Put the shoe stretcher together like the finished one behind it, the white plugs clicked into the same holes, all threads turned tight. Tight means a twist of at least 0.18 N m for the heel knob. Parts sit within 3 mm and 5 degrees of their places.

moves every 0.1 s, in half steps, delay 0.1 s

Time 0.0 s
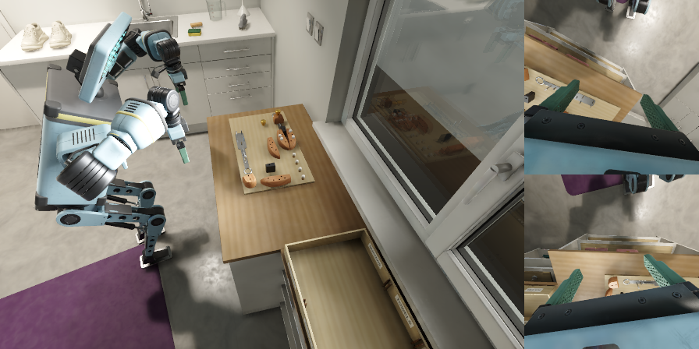C548 R422669429500600499455501589110e389623361 L404670519500600499454500589110e352628574

hold
B501499499
B502497497
B504493495
B506489492
B507485488
B509482485
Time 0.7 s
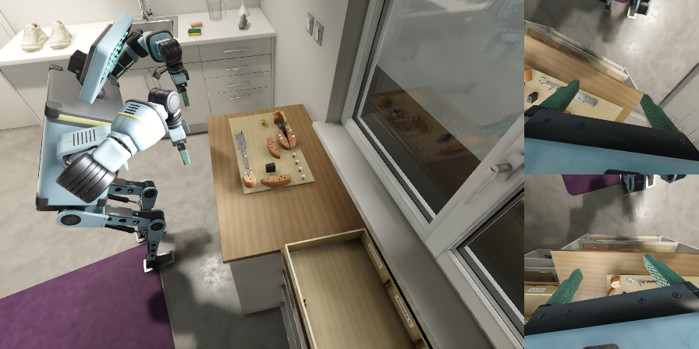C548 R425669425500600499457501590110e390623356 L409670515500600499456500590110e359628570

B511479484
B513476482
B514474479
B515471476
B516468475
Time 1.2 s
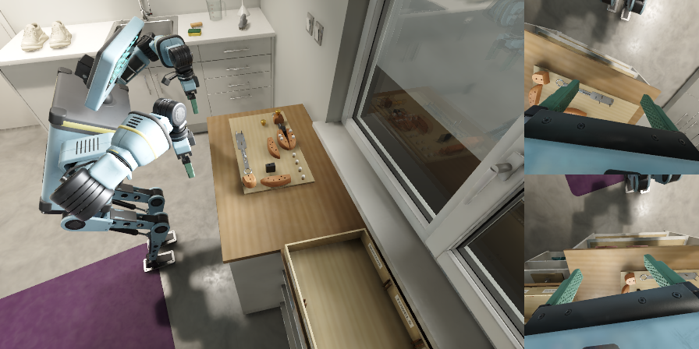C548 R432669410500600499462501593110e393623344 L422670501500600499462500592110e374628560

B517466474
B518465472
B519464470
B520462470
B520461469
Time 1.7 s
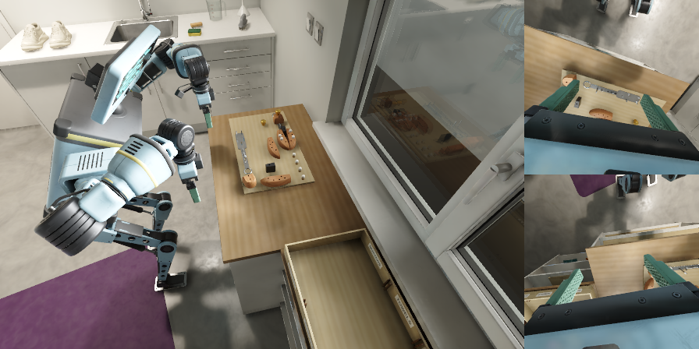C548 R442669384500600499472501596110e397623323 L441670476499600499471500596110e399628540

B520460469
B520460469
B520461469
B520462469
B520462470
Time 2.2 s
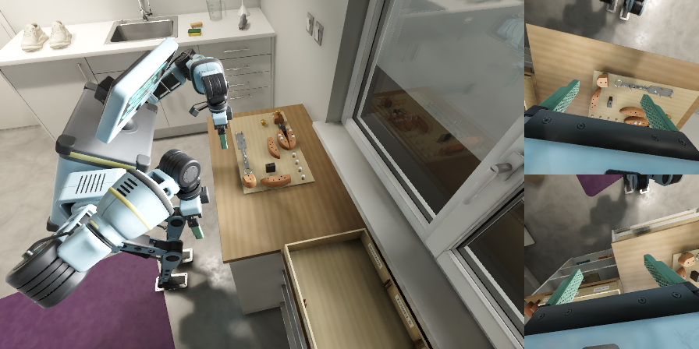C548 R451669350500600499485500599110e398623293 L462670442499600500484500599110e431628508

B519463471
B518464472
B517466473
B516469475
B515471477
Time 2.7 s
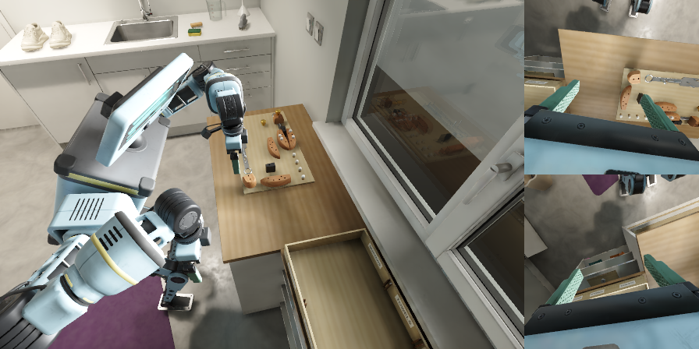C548 R455669321500600500495500600110e396623271 L475670411499600500495500600110e452628481

B514474479
B513476481
B511479483
B509482486
B507486489
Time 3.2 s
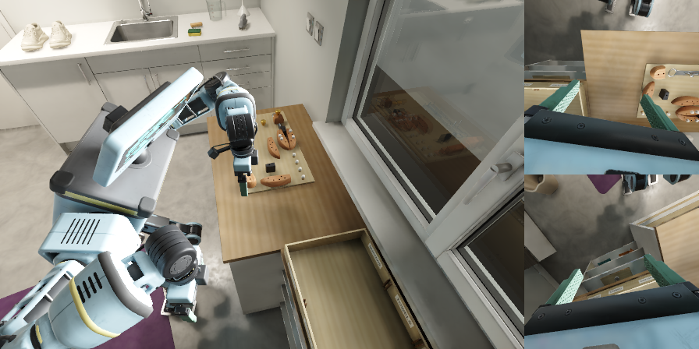C548 R456669302500600500503500600110e394623257 L483670390499600500502500600110e463628462

B506490492
B504493494
hold
hold
hold
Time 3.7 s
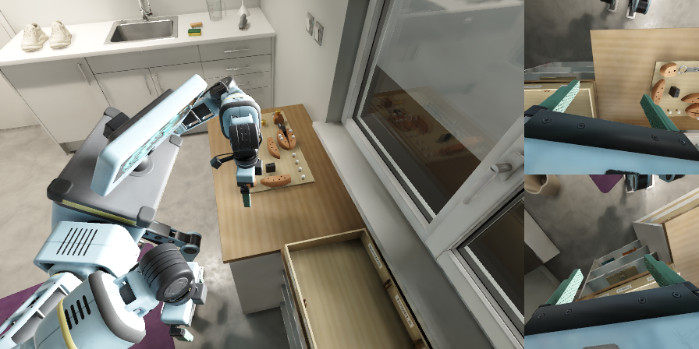C548 R456669295499600500505500600110e393623253 L485670383499600500504500600110e466628457

hold
hold
hold
hold
L500502503500500500460
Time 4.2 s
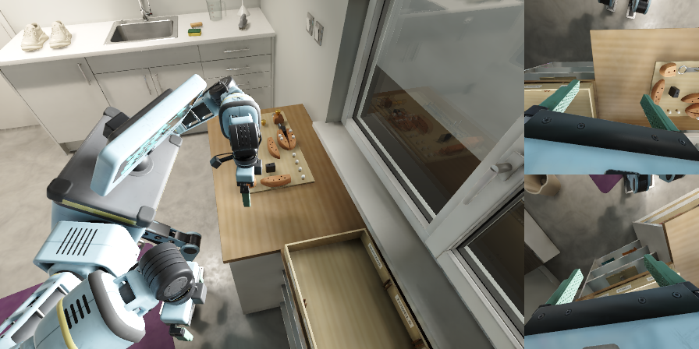C548 R456669296500600500505501600110e393623253 L485670383499600500504500600110e466628457

L498512510500504500500
L499528523500512500500
L498548554500528500500
L496564583500540500500
L495574603500550500500e493548604
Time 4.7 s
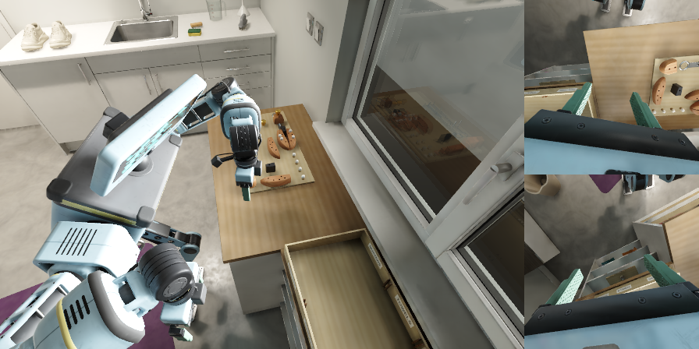C548 R456669296500600500505500600110e393623253 L484677392499600500519500598070e467635469

L493576613500556500500
L493574616501556499500
L493572616503556500500
L493574613501558501500e452556602
L493578613501556501500e441552598
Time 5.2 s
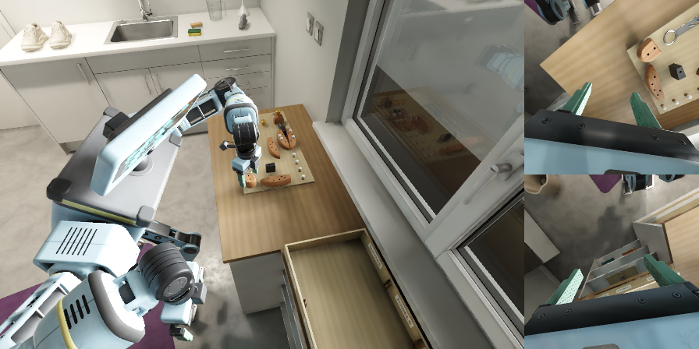C548 R456669296500600500505500600110e393623253 L482696419500600500561500579070e462647493

L493576607501552499500e437548588
L492570595501548499500e437540573
L495552565500534500500e456528544
L497536535501518501500
L501518513
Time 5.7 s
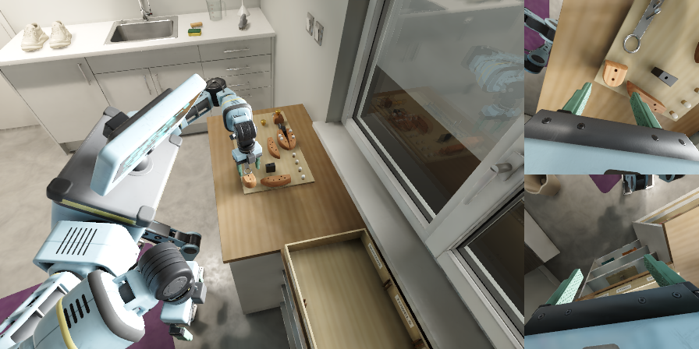C548 R456669296500600500505501600110e393623253 L480714445500600499589500545070e446659514

L501504504500502500500
L500500500
hold
hold
hold
L499514501
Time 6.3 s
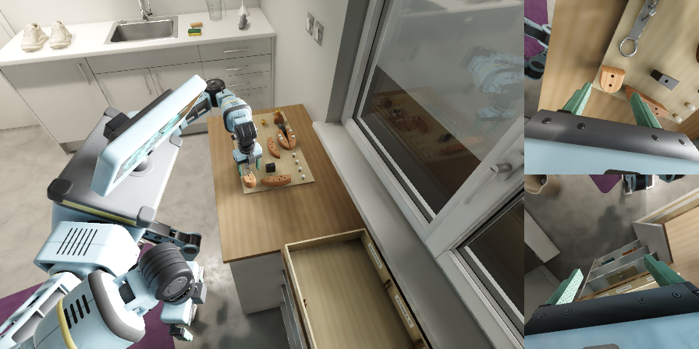C548 R456669296500600499505501600110e393624253 L480717447500600500591500542070e445660516

L499528501
L500544503
L500552503500498500500
L499550501
L500542500
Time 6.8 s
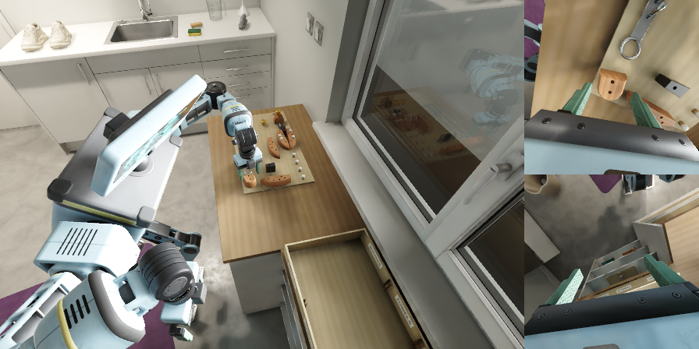C548 R456669296500600499505501600110e393624253 L480727447500600500590500543070e445665516

L500534500
L500528500
L500516500
L500508500
hold
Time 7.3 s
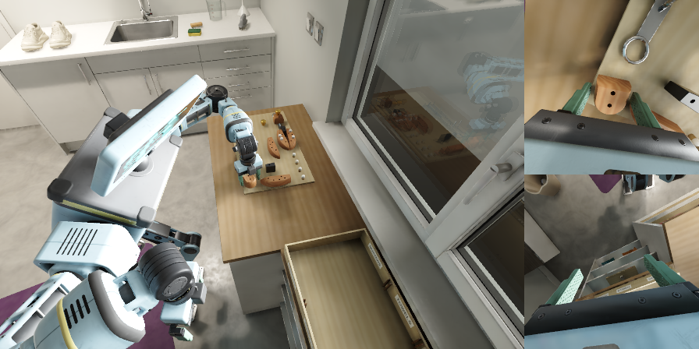C548 R456669296500600499505501600110e393624253 L480734447500600500590500543070e445668515

hold
L500500500500500500471
hold
hold
hold
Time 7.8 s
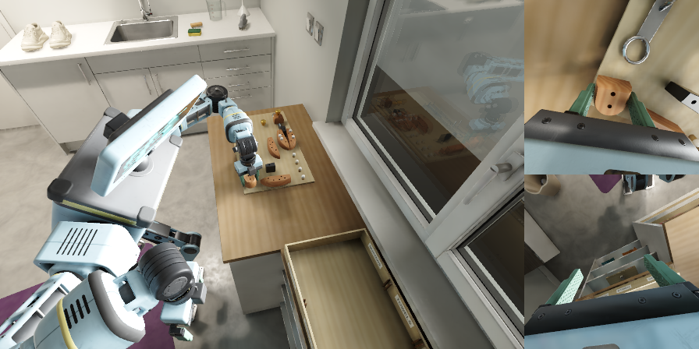C548 R456669296500600499505501600110e393624253 L480734447500600500590500543053e445668515

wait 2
L500496500
L500490500
L500476508500504500500
L495466524500506500500e480476516
L488458552500514500500e453476535
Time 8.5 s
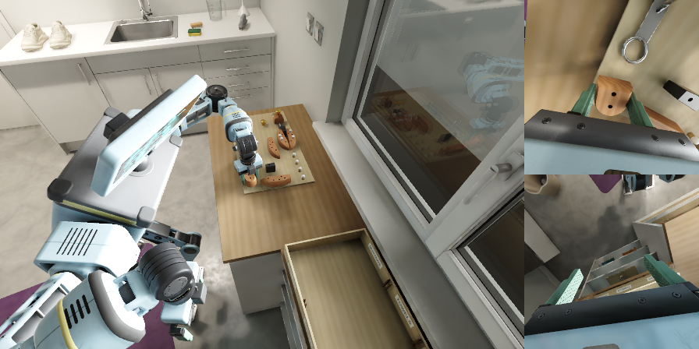C548 R456669296499600500505501600110e393624253 L480731448500600500591500542053e443665517

L482454577500522500500
L478454591501526501500
L481460588501524501500
L486468562500518500500
L493478534500510500500
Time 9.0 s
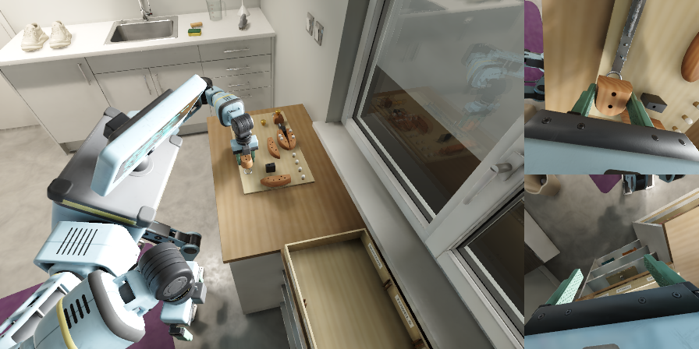C548 R456669296500600500505500600110e393624253 L475719469500600499597500523053e424663528

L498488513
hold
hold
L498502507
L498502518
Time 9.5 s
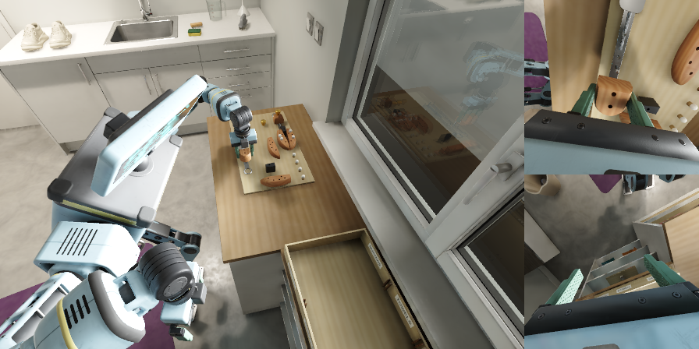C548 R456669296500600499505501600110e393624253 L474717472500600500598500520053e422663529

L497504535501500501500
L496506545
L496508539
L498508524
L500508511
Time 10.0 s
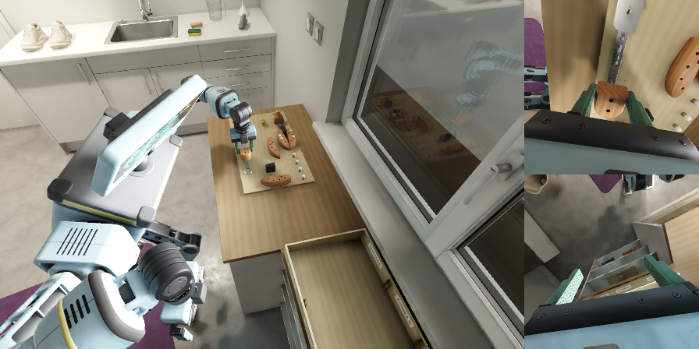C548 R456669296500600499505501600110e393624253 L473719481499600500598501520053e416664531

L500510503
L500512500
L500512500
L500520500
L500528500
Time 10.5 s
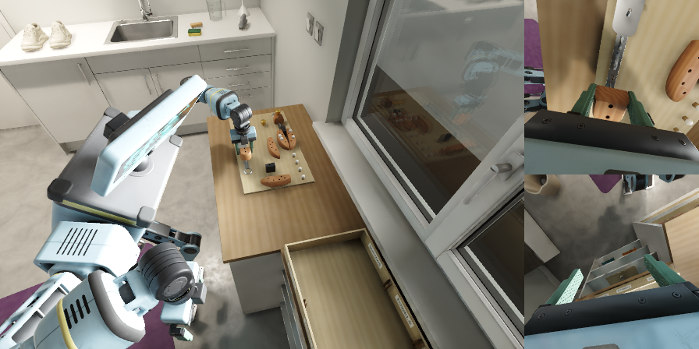C548 R456669296500600500505501600110e393624253 L473722482499600500598501520053e415665531

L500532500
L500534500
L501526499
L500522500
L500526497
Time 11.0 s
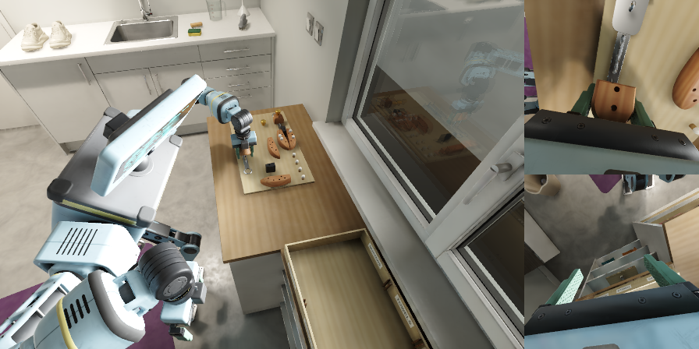C548 R456669296500600499505501600110e393623253 L473728482500600500598500520053e415666531

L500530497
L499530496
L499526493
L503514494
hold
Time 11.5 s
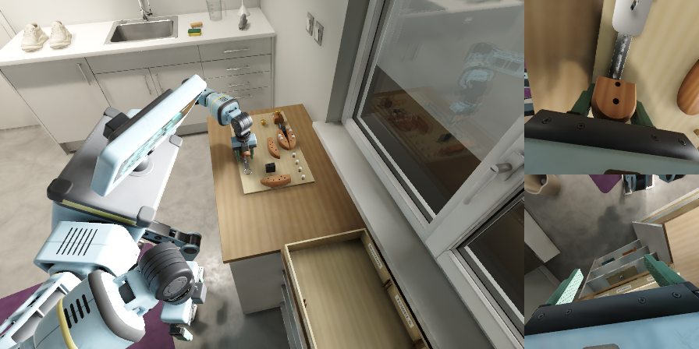C548 R456669296500600499505501600110e393624253 L473732482499600500598500520053e415667531

hold
hold
L502496496
L502482496e504490499
L502462496
L500448497
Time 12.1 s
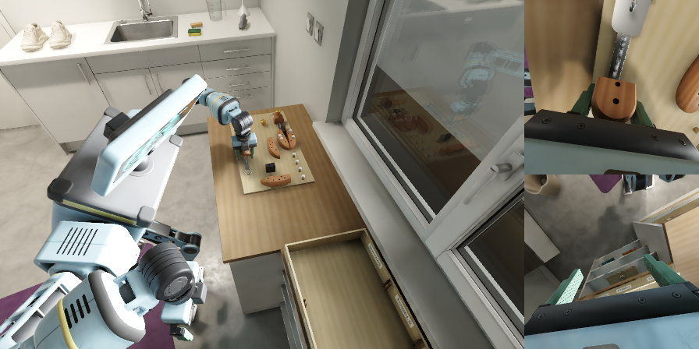C548 R456669296500600499505501600110e393623253 L474728482499600500598501520053e415666531

L497448500
L500452500
L500464500
L500476500
hold
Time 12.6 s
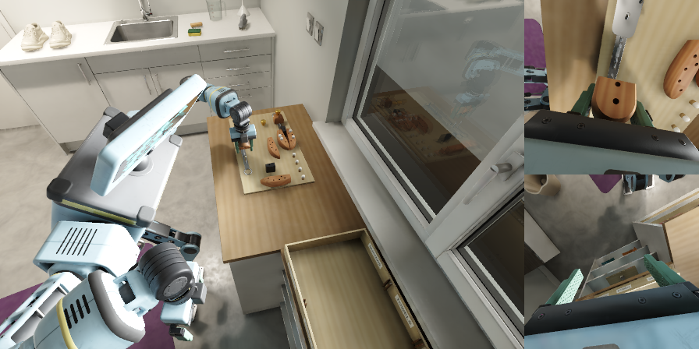C548 R456669296500600499505501600110e393623253 L473717482499600500598501520053e415664531

hold
hold
L503500500503500500500
L504498502507500502500
L511498506517500503500
L515500510527500505500
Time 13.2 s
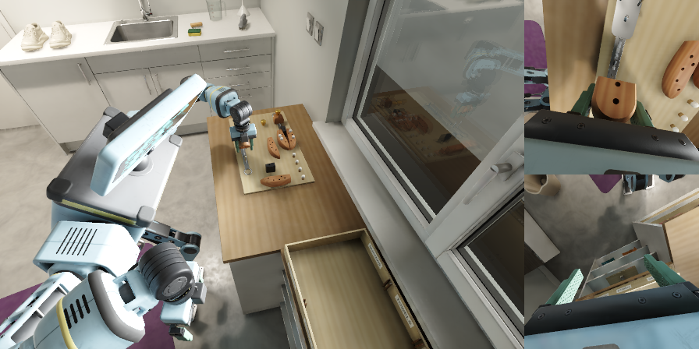C548 R456669296500600499505501600110e393623253 L474717482498600504598501520053e418663530

L521500513537500507500
L525500515544500509500e573488467
L526502517546500509500e576484462
L528502515546500509500e571482459
L526502514544500509500e570478454
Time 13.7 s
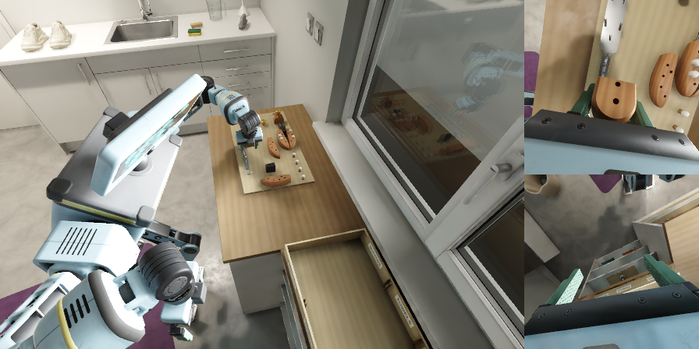C548 R456669296500600499505501600110e393624253 L480717486492593536598501520053e433661524

L526504514544500509500e568472447
Re500498500 L526510514546500509500e567470440
L526510511545500507500e565470434
L524510511539500507500e555476438
L519508509531500507500e541490451
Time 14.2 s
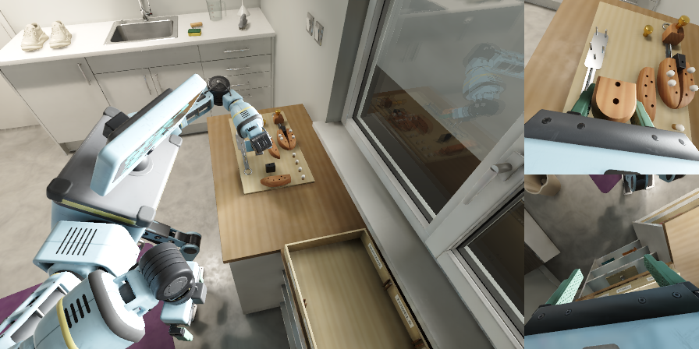C548 R456669296499600499505501600110e393623253 L487720490485566573598500520053e454653505

L511506506520500504500
L504506502510500502500
hold
L500500500
hold
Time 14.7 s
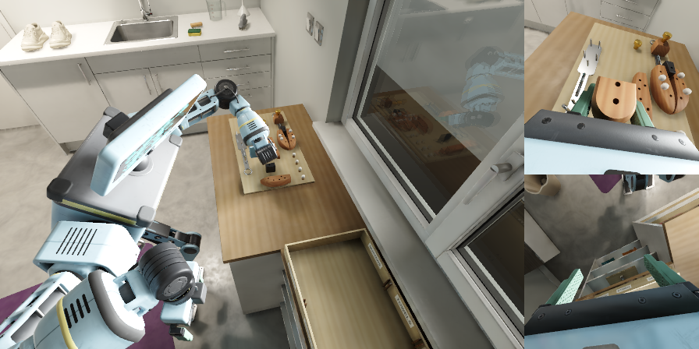C548 R456669296500600499505501600110e393623253 L489721491483556581598500521053e458654501

hold
L497500500
L493502498
L479502495
L463504493
L451504491
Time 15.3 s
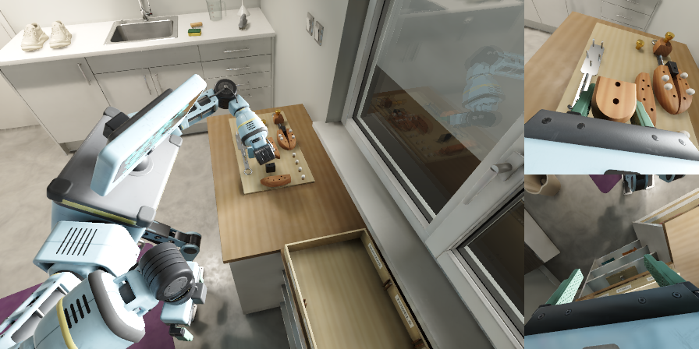C548 R456669296500600499505501600110e393623253 L486721490483556581598500520053e457654502

L444506489
L448506488500500500500
L458508490
L473510495e502498496
L487510498
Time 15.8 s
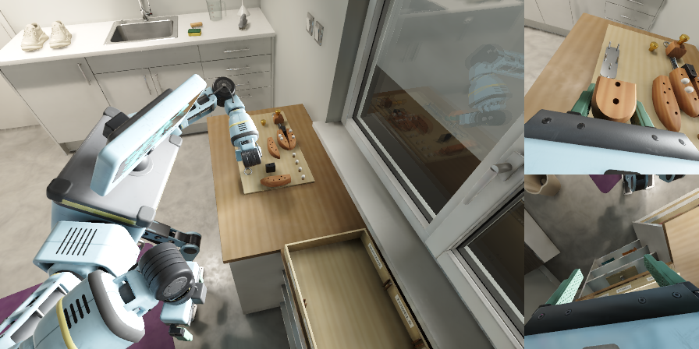C548 R456669296499600499505501600110e393623253 L473723488483556581598500520053e456653504

L496506498
L499502499
hold
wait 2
L500502500
L499504499
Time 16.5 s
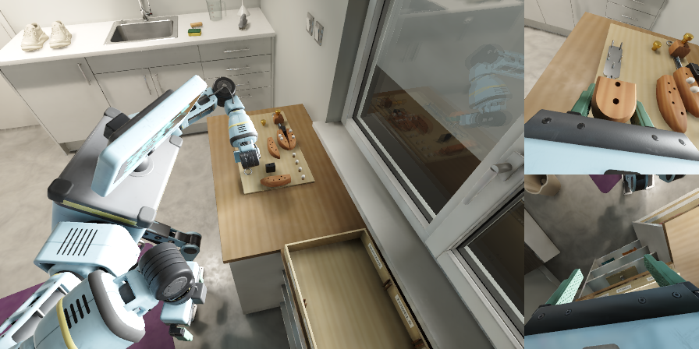C548 R456669296500600499505501600110e393623253 L472724487483556581598500520053e456653503

L499506499
L500506500
L500508500
L500510500
L500512500
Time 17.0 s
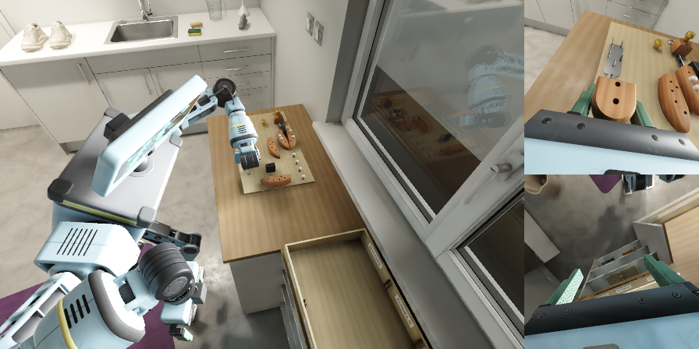C548 R456669296500600499505501600110e393623253 L472726487483556581598500520053e456654503

L500512500
L500510500
L501510501
L500512500
L500512500
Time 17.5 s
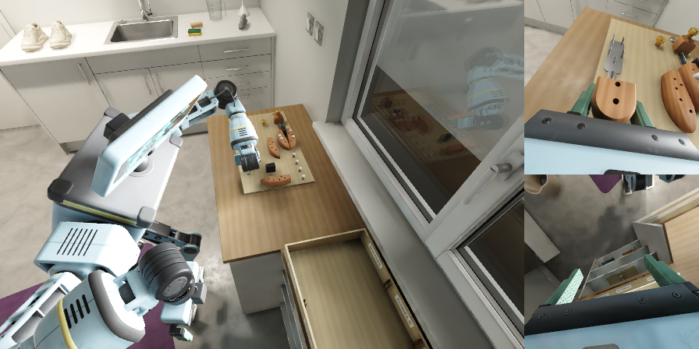C548 R456669296500600499505501600110e393623253 L472729487483556581598500520053e457656502

L500512500
L500512500
L500512500
L500512500
L500512500
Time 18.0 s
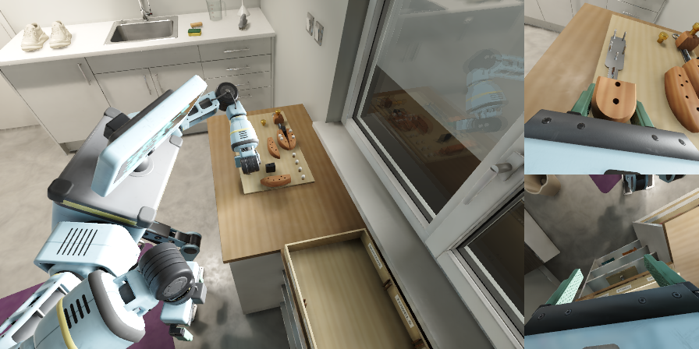C548 R456669296500600499505501600110e393623253 L472733487483556581598500520053e458658502

L500510500
L500510500
L500508500
hold
hold
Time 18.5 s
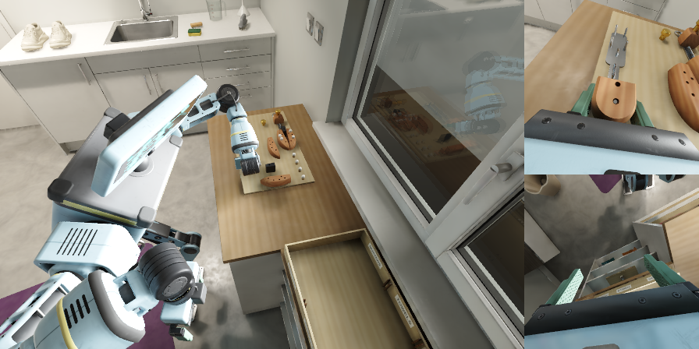C548 R456669296500600499505501600110e393623253 L472735487483556581598500520053e458659501

hold
L500500500500502500510
L500500500500500500508
hold
L500500500500500500500
L500494500
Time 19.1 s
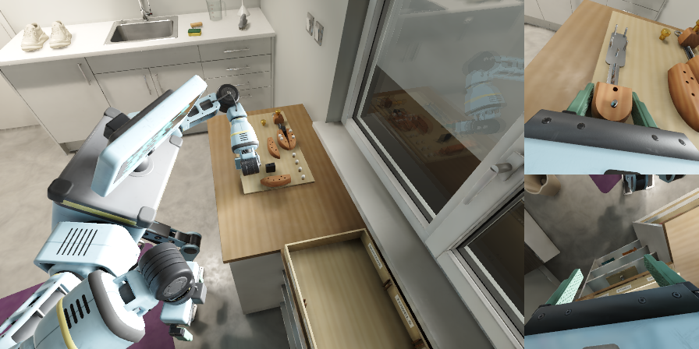C548 R456669296500600499505501600110e393623253 L472735487483556581598500520061e458659501

L500482500
L500468500
L500454500e491472508
Re497494500 L500448500e490468507
L500450500e490466504
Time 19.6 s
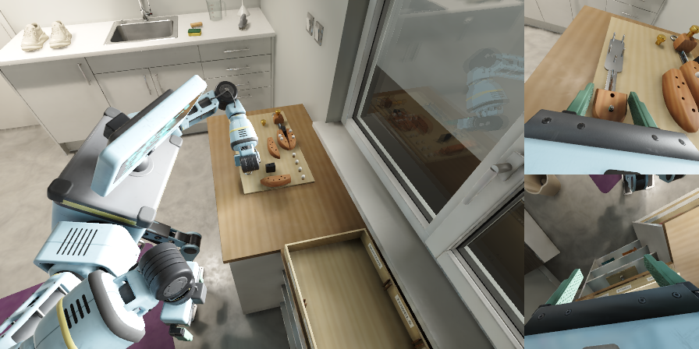C548 R456668296500600500505500600110e393622253 L472727487483556581598500520061e456653503

L500460497497494500500e491474503
L507466490490484498500
L520478481476462492476
L535484467462434483500
L547490456456416473500e485500516
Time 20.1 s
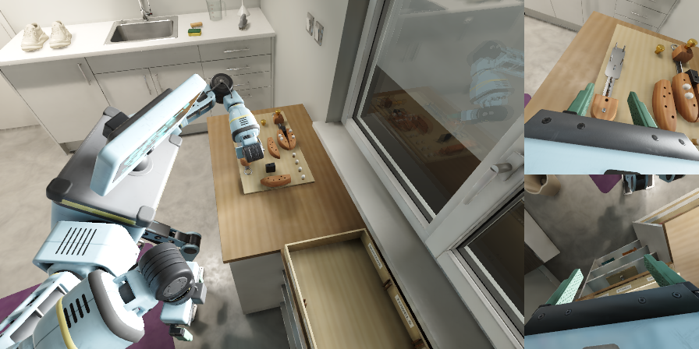C548 R456669296500600500505501600110e393623254 L474718485474563573594500534053e454649505

L556496451456410464500e481500521
L563502450462410456500e476504525
L567512451469410449500e476512527
Re503502497 L571518456479410445500e474512527
L574524462488412443500e478510523
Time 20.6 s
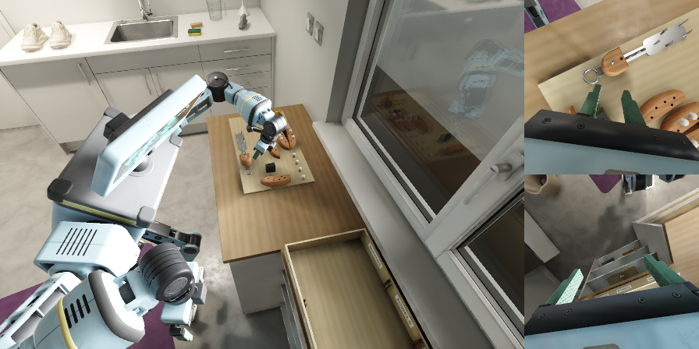C548 R456669296499600500505500600110e393623253 L490718472466593515538499592037e449650511

L560526471495426453500e482506516
L542518480498450466500
L522512491502474482500
L507504496500490492500
hold
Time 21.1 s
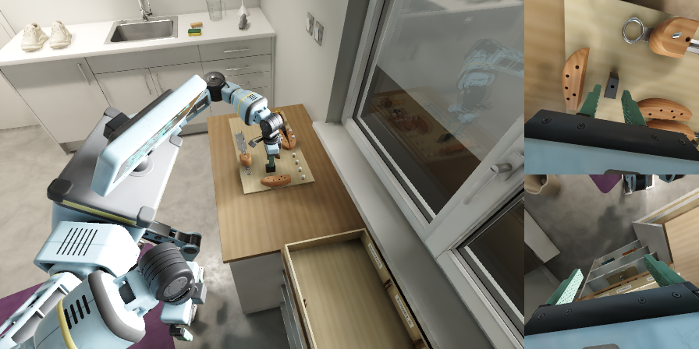C548 R456669296500600499505501600110e393624253 L504723466499600500481500598037e445652514

hold
hold
L501510501501502501500
L501520504
L500528503
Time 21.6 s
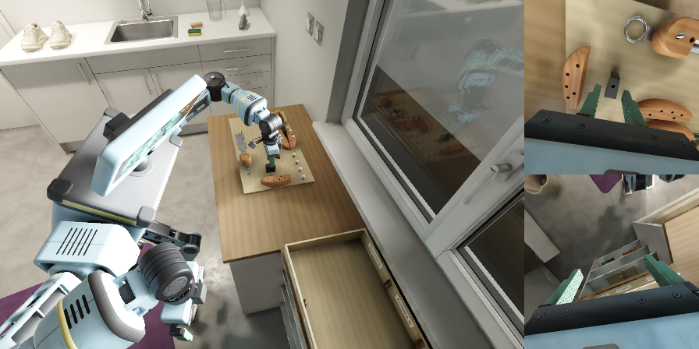C548 R456669296500600499505501600110e393624253 L504724466499600500481500598037e446653514

L501530501
L500528500
L500522500
L500514500
L500506500
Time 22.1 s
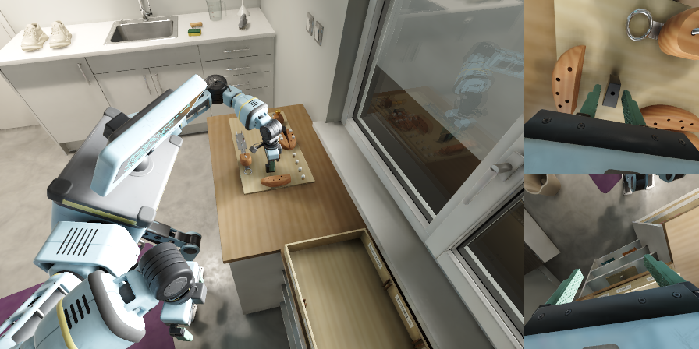C548 R456669296500600499505501600110e393624253 L504731466499600500481500598037e447655513

hold
L500500500500500500472
hold
hold
hold
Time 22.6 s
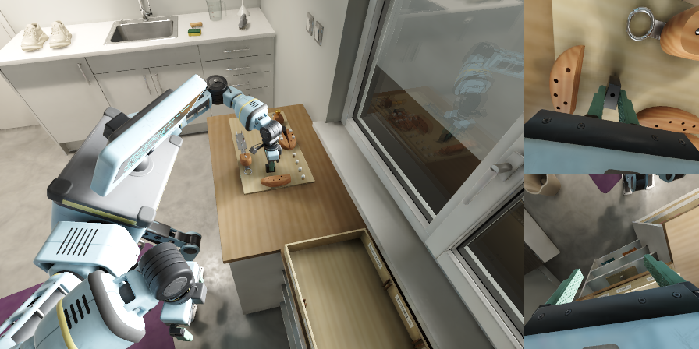C548 R456669296500600499505501600110e393624253 L504732466499600500481500598021e447655513

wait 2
L500496500
L499490501
L494478508500508500500
L487464521500520500500
L467452547500546500500e449484536
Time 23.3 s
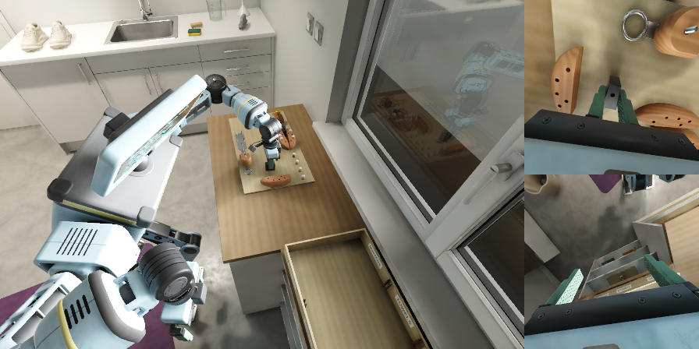C548 R456669296500600500505501600110e393624253 L503728467499600500485500599021e446655514

L448448573500570500500
L437456588500584500500
L434468594501590501500
L434486597501592501500e404528546
L436502593501590501500e404534538
